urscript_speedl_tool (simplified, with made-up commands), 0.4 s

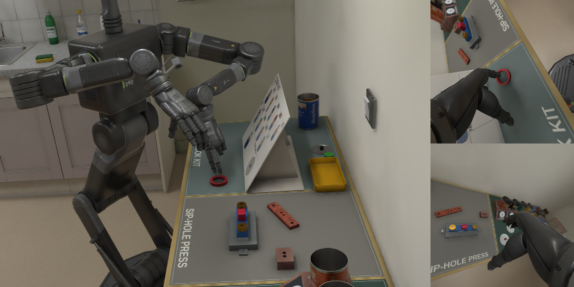R -119 590 1266, 1 100 1, 80 0 -61, 96, tips 15 -12 123, 21 106 124, 4 106 125, -13 107 122, -28 104 102. L -79 856 1669, 12 93 35, -18 -33 93, 96, tips 9 9 123, 22 -113 121, 4 -122 123, -10 -40 66, -22 -39 59. Base. Camera 925, -4 43 90, 100 8 0

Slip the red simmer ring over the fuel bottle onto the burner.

right: speedl(in_tool([0.000, 0.000, 0.000, 0.00, 0.00, 0.00]), a=5)
right: rq_move(0)
right: set_thumb([0.000, 0.000, 0.000])
right: set_index([0.000, 0.000, 0.000])
right: set_middle([0.000, 0.000, 0.000])
right: set_ring([0.000, 0.000, 0.000])
right: set_little([0.000, 0.000, 0.000])
left: speedl(in_tool([0.001, -0.001, 0.003, 0.00, 0.00, 0.00]), a=5)
left: rq_move(1)
left: set_thumb([0.000, 0.000, 0.000])
left: set_index([0.000, 0.000, 0.000])
left: set_middle([0.000, 0.000, 0.000])
left: set_ring([0.000, 0.000, 0.000])
left: set_little([0.000, 0.000, 0.000])
set_base([0.000, 0.000, 0.000])
